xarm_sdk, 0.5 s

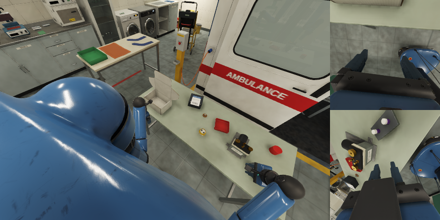R 479 -245 128, 36 20 -91, -82 -39 -41, 32. L 350 476 93, 13 9 -99, -14 -98 -11, 94. Base. Camera 87 48 827, 46 39 -80, 65 -76 0
right.set_servo_cartesian([479.5, -244.7, 128.2, -155.6, 1.4, -64.0])
right.set_gripper_position(290)
left.set_servo_cartesian([350.1, 475.8, 92.9, -173.7, -6.4, -8.8])
left.set_gripper_position(850)
base.move(0.0, 0.0, 0.0)

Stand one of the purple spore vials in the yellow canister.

right.set_servo_cartesian([488.0, -310.1, 136.0, -162.4, 22.7, -119.7])
left.set_servo_cartesian([350.2, 475.9, 92.8, -173.7, -6.4, -8.8])
